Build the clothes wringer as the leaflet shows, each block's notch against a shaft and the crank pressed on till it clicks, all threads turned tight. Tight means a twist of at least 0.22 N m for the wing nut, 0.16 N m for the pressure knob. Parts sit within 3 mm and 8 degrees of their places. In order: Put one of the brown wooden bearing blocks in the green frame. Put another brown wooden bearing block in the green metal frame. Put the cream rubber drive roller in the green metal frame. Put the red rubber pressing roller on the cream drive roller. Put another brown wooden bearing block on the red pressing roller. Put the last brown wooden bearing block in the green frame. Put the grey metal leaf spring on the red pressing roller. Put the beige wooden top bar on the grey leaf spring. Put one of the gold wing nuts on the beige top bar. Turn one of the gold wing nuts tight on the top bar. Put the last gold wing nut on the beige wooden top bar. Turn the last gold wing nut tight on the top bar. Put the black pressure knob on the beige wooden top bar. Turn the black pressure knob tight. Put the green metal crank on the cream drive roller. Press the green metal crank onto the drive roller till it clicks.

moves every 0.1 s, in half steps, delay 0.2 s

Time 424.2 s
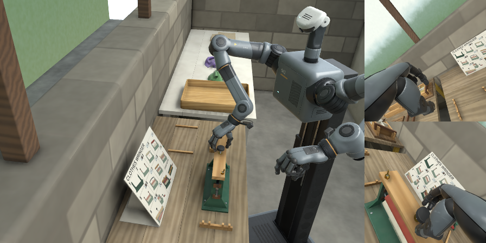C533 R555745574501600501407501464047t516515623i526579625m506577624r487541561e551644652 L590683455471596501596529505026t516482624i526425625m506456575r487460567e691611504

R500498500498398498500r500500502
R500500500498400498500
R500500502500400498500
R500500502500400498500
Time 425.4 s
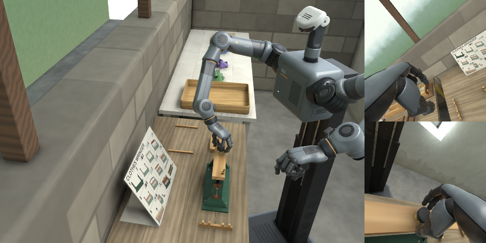C533 R555745573500600500585500448046t517515623i526578625m506578625r487540566e552641647 L590683455471596501596529505026t516482624i526425625m506456575r487460567e691611504

R500498498500408500500
R500498500502442500500
R502498502502478500500
hold
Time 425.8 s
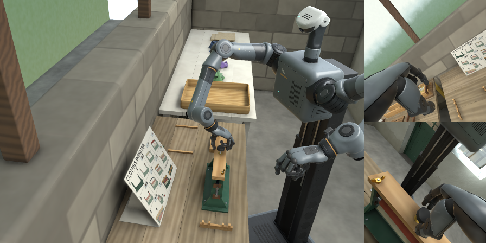C533 R555745573500600499599500517046t517515623i526578625m506578625r487540566e553645631 L590683455471596501596529505026t516482624i526425625m506456575r487460567e691611504

hold
R498502500t500503500i500497500m500497500
R499502496502500498500t500508500i499492500m500492500
Rt500512500i499488500m500488500e498514502
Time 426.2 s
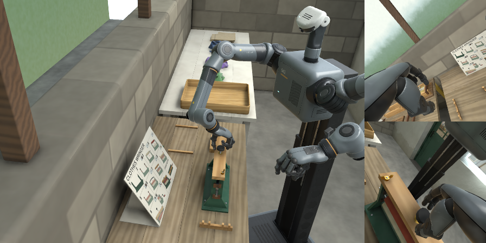C533 R555744573500600499596500526046t517515623i526578625m506578625r487540566e554645629 L590683455471596501596529505026t516482624i526425625m506456575r487460567e691611504

Rt500502500i500498500m500499500
R500500502t501506499i500498499m500498499r500500499
R500500502500508502500t501517496i500493498m500494497r500500497
R502502502500540502500t503527492i499487497m500488496
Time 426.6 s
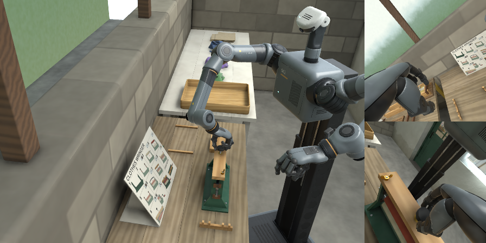C533 R555745573501600500596499526032t517522624i526571625m506570625r487540566e553647629 L590683455471596501596529505026t516482624i526425625m506456575r487460567e691611504

R502500502500576500500t503526492i499488497r500500497
R502500502498594500500t504528491i499486496m500487496r500500497
R501502504498598502500
R503502505498598502500r500500497
